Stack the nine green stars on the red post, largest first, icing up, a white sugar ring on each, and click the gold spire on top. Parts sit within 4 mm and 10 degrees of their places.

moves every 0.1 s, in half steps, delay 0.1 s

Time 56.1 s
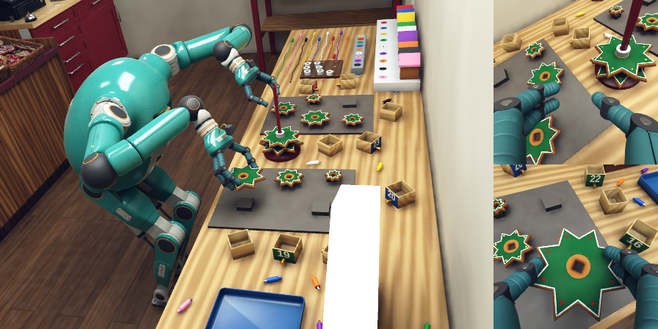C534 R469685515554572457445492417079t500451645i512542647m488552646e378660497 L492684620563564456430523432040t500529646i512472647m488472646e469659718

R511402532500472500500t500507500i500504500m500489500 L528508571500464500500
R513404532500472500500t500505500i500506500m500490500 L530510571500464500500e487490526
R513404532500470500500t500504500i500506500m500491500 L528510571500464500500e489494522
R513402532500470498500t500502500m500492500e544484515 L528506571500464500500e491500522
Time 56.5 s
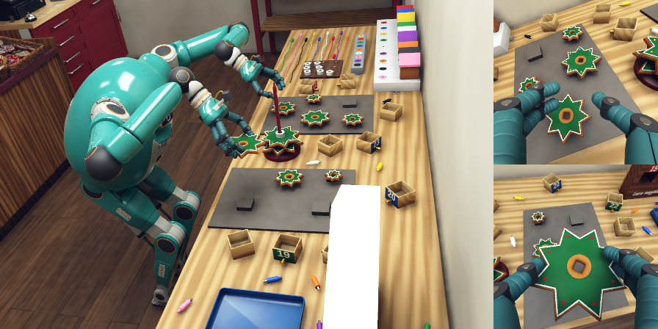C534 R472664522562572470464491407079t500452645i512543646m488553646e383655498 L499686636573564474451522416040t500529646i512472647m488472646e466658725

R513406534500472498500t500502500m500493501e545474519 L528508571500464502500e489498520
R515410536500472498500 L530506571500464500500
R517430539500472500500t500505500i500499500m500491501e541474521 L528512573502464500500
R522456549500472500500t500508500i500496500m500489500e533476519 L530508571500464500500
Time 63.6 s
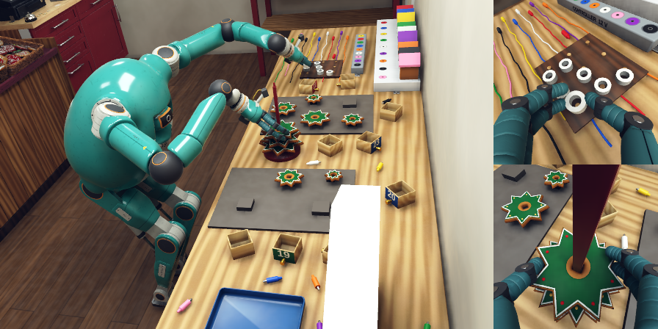C534 R496693580570571511523493403082t500450645i512545646m488553646e416675514 L532698719551564558560522423020t500519645i512483646m488482646e455660742

R500500500t500496500i500505500m500504500 L478466421500528500500t500496499i500501500m500506498
R500498500t500492500i500512500m500507500 L475460413500530500500t500498500i500498501m500505499
R500494500m500504500 L473458407500532500500t500499500e513484482
R496490498m500501500 L473460407500532500500t500499500i500497501m500504499e517482477
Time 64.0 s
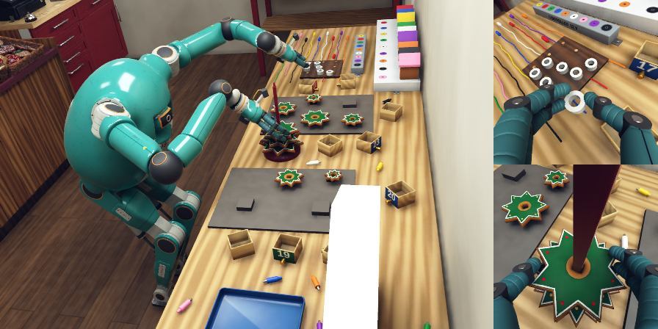C534 R496693580570571511523493403092t500445645i512551647m488558646e416675515 L528691702561564547543522413018t500519645i512486645m488481647e457658740

R484486496m500498500 L475460409500532500500t500499500m500503499e519486473
R474482495 L475460407500532500500i500498500e519488471
R462476487500498500500 L473460409500532500500t500499499
R453474475500496500500 L473460409500532500500m500502499
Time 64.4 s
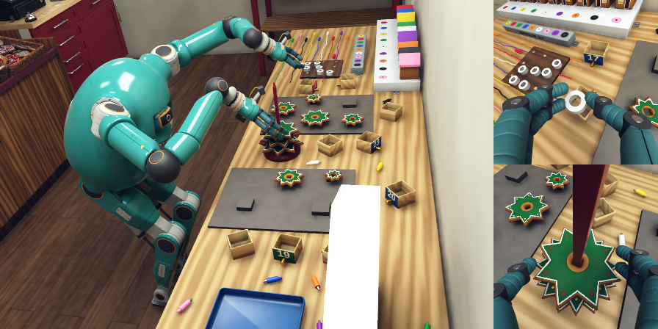C534 R493689579570571511523493403100t500441645i512558646m488559646e415673513 L522682681571564530521522405021t500520646i512483646m488481647e460655734

R453474455500492500500 L475460409500532500500t500499499i500499500
R458474435498488498500 L475458407500534500500
R472478421498482498500 L475458407500534500500t500496499i500502500m500505499
R485484412498480498500 L475458409500532500500t500493498i500504499m500506498
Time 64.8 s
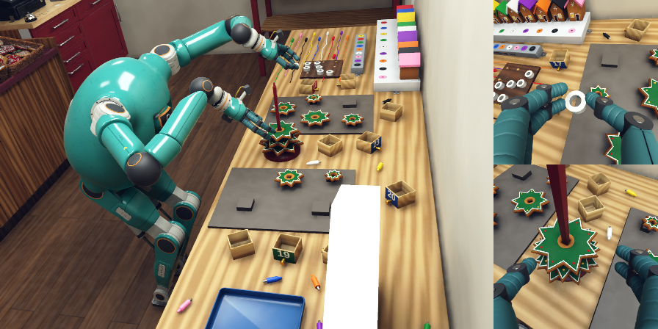C534 R483684570570570515528492404100t500441645i512558646m488558646e401668504 L516673660576564512496523403022t500520645i512482646m488481647e465652725

R507500416498478496500 L475460409498532500500t500493498i500504499m500507498
R530516427498478496500 L475460407498532500500t500495498m500506498
R548534440498480496500 L477460409500532500500t500497499i500499500m500505499
R560546448498482496500 L477460409500532500500t500498500m500504499e508476450
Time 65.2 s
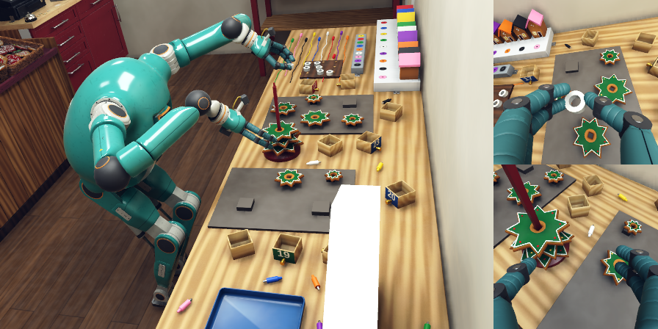C534 R484683552568569525543490410100t500441645i512558646m488558646e385665498 L511664639577564493472522407018t500519645i512485645m488481647e468649714

R556548446500486498500 L477460409500532500500t500499500i500498501
R546542445500490498500 L475458407500534500500i500498501m500504499
R532530447 L475458407498534500500t500499500i500498501m500503499
R521524451 L477460409498532500500
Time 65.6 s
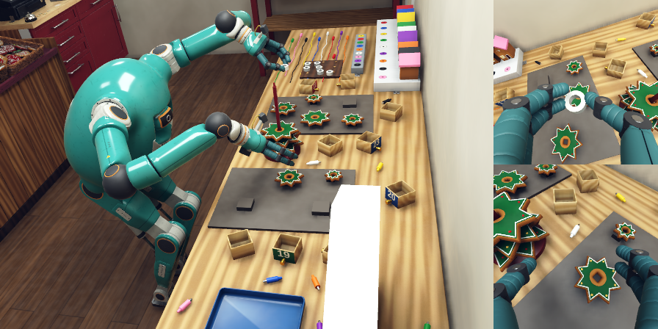C534 R496693540566568533553489416100t500441645i512558646m488558646e389673499 L505655618572564474450523416020t500519645i512483646m488481647e470644702

R513514464 L477460411500530498500t500499500
R507510478 L477464413500528498500t500499500i500499500
L477470415498522500500m500502500
R500502498 L480478421498516500500
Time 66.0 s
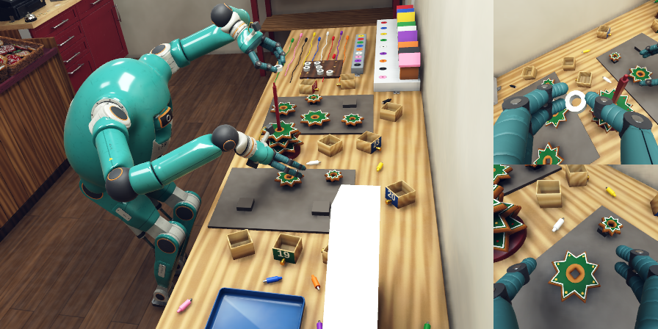C534 R499697532566568533553489416100t500441645i512558646m488558646e389675500 L500646597565564458432523430021t500520646i512482646m488481647e470640689

L482490433t500499499
L484500446
L491506464
L495510480
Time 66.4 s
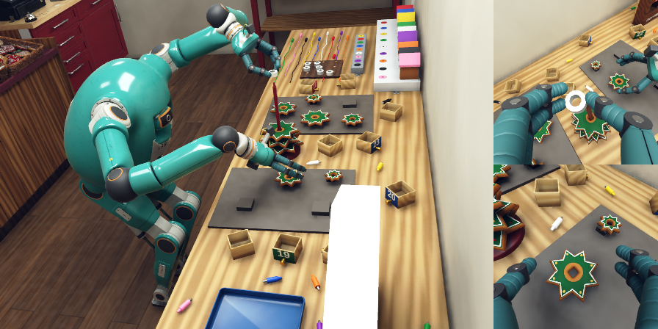C534 R499697532566568533553489416100t500441645i512558646m488558646e389675500 L496643582561564453427522435022t500520645i512482646m488481647e468637676

L498512492m500502499
L500510498500502500500t500498500m500503499
Li500501500
Lt500497499
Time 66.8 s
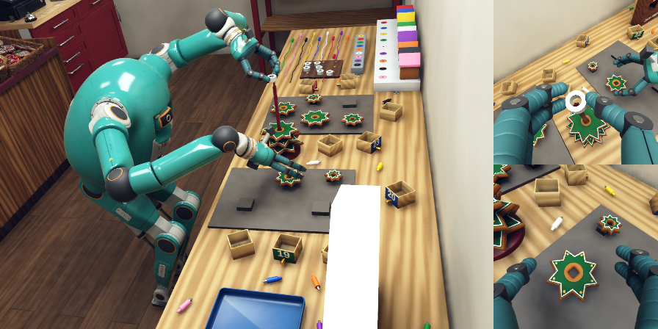C534 R499697532566568532553489416100t500441645i512558646m488558646e389675500 L495645579561563453427522435022t500521645i512482646m488482647e468638674

hold
Lt500498499
Rt500505500i500495500m500495500 L500502500t500499500i500499500
Rt500506500m500494500 Lm500502499
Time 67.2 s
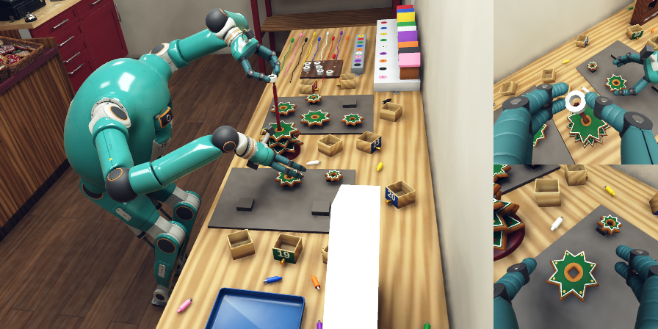C534 R499697532566568532553489416100t500441645i512558646m488558646e389675500 L495645579561563453427522435021t500520645i512483646m488481647e468638675

Ri500494500m500494500 L502504502t500499500
Ri500494500m500494500 L504510502t500499500
Ri500494500m500495500 L504514502
Rt500502500i500496500 L502516500
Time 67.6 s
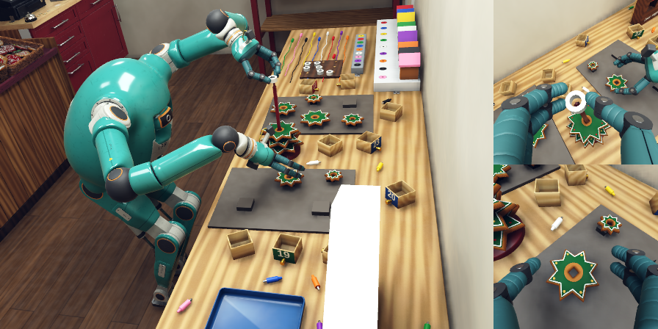C534 R499697532566568532553489416088t500446645i512552646m488552646e389675500 L495647580561563453427522435022t500521646i512482646m488482647e468639675

Rt500503500 L502520500
Rt500504500 L500528500
Rt500502500i500497500m500497500 L500536500
Rt500507500i500493500m500493500 L500550500
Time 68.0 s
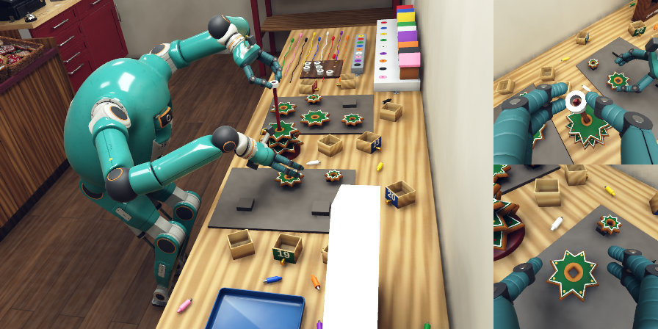C534 R499697532566568533553489416082t500449645i512548646m488548646e389675500 L496651580561563453427522435022t500521646i512482646m488482647e469642676

Rt500501500i500501500m500500501 L502562500
Ri500502500 L500568500
Rm500503500 L500568500
L500570500
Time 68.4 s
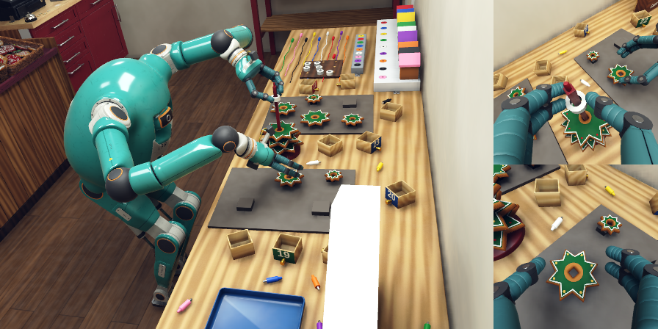C534 R499697532566568533553489416077t500452645i512546646m488547647e389675500 L496664580561563453427522436022t500521646i512482646m488482647e471649678

Ri500501500 L500570500
L500568500
L500560500
L500550500
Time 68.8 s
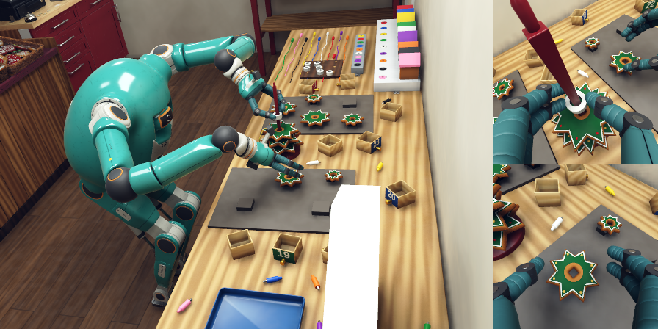C534 R499697532566568533553489416079t500451645i512547646m488548646e389675500 L496679580561563453427522435022t500521646i512482646m488482647e473657679

L500536500m500501500
L500522500
L500512500
hold
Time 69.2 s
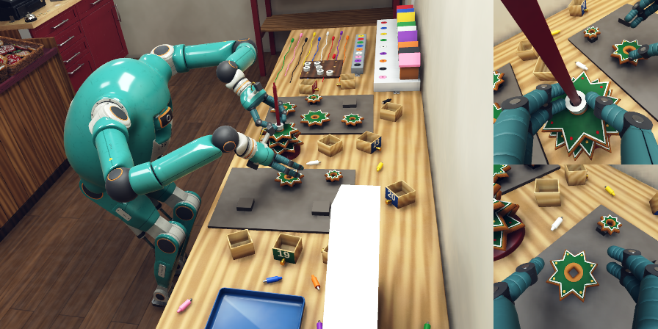C534 R499697532566568533553489416079t500451645i512547646m488548646e389675500 L496688580561563453427522436022t500521646i512482646m488481647e473662680

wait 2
L500500500t500499500m500501500
L500502500t500501500m500501500
Lt500502500i500498500m500498500
Lt500503500i500497500m500497500
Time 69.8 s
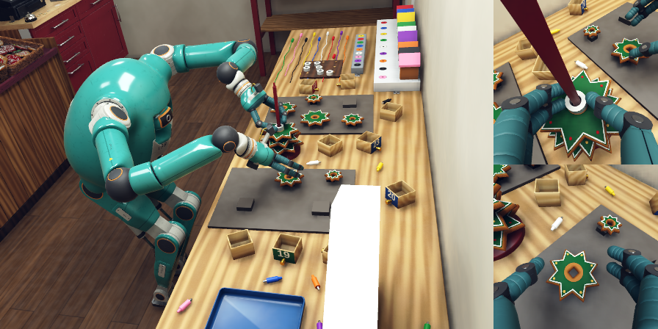C534 R499697532566568533553489416079t500451645i512547646m488548646e389675500 L496689580561564453427522436023t500521646i512482646m488481647e473663680

L500498500t500504500i500495500m500495500
Lt500509500i500490500m500490500
L500494502t500516499i500483500m500483499
L496492504t500522499i500477500m500477499
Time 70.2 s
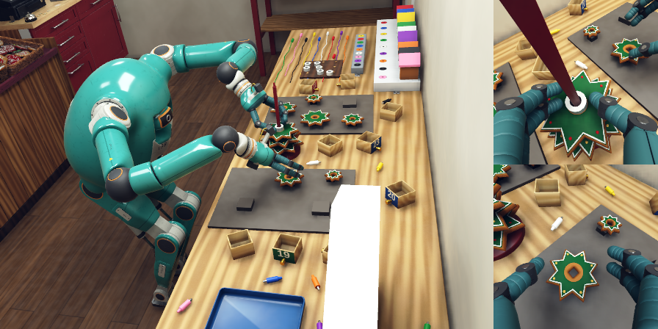C534 R499697532566568533553489416079t500451645i512547646m488548646e389675500 L496689580561564453427522436037t500528646i512474647m488474647e473663680

L488486508t500526500i500473500m500474500
L481480517500498500500t500519500m500481500
L475476529500496500500
L471476539500494502500
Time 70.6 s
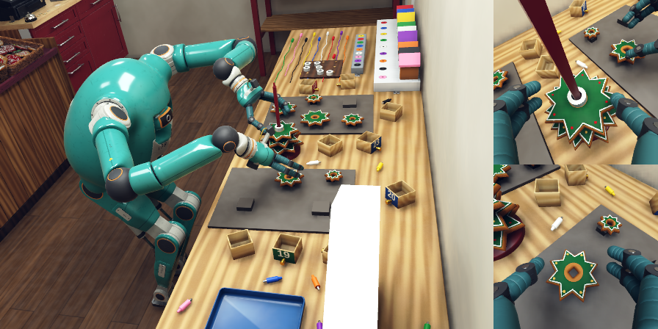C534 R499697532566568533553489416079t500451645i512547646m488548646e389675500 L493685583562563453428522435091t500555646i512447647m488447647e473661681

L480476553500488502500
L494478564498482504500
L512480570498474506500
L526486569498468508500
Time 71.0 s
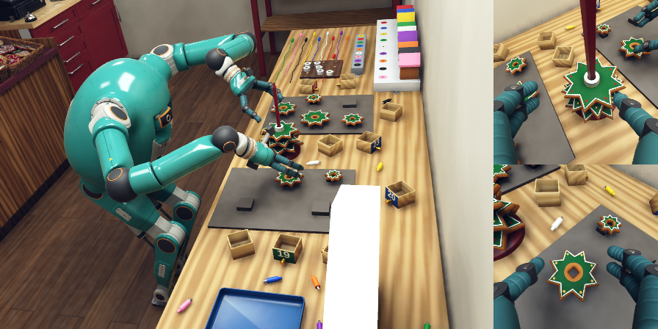C534 R499697532566568533553489416079t500451645i512547646m488548646e389675500 L490680595565564459434520427095t500557646i512445647m488445647e473658688

L542500559496466506500
L553516544496466506500
L565530526496464506500
L572540512496466506500
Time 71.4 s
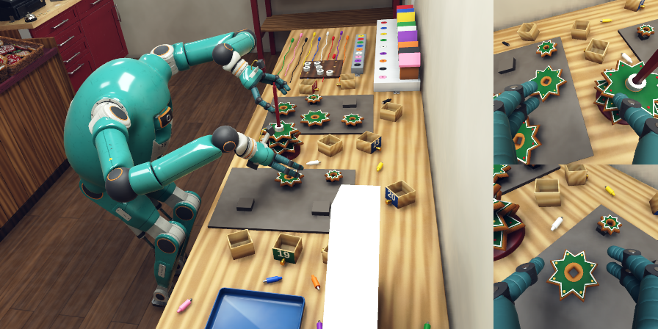C534 R499697532566568532553489416079t500451645i512547646m488548646e389675500 L500681607570567475455515412095t500557646i512445647m488445647e473657693

L574546508496468506500
L572544512496472504500
L569540518496480502500
L565536524498486502500
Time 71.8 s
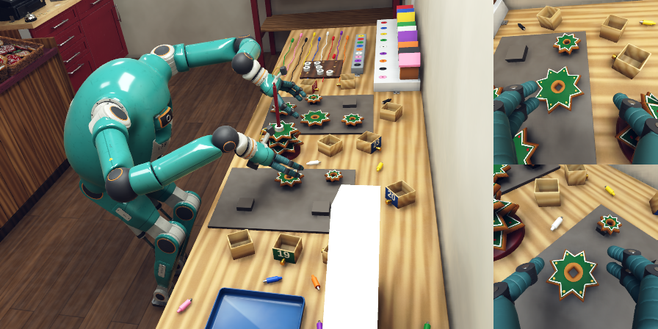C534 R499697532566568532553489416079t500451645i512547646m488548646e389675500 L516691610571569490476511404095t500557646i512445647m488445647e474662690

L553528528498492500500
L543522529
L531514521
L518508513
